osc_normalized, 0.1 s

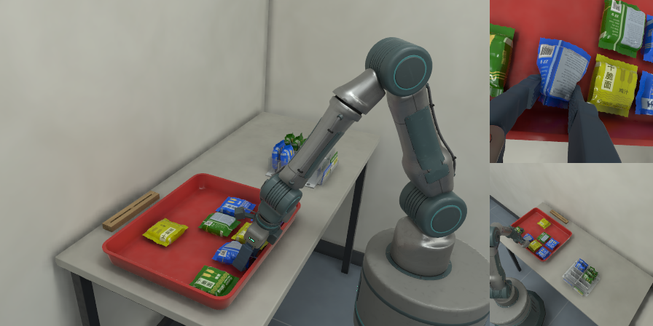R 417 261 21, 37 -9 -93, -1 -100 10, 47. Base. Camera -46 1041 770, 47 -75 -46, -84 -54 2

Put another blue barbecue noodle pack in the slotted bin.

[0.001, 0.006, 0.018, 0.000, 0.000, 0.000, -0.04, 0.000, 0.000, 0.000]
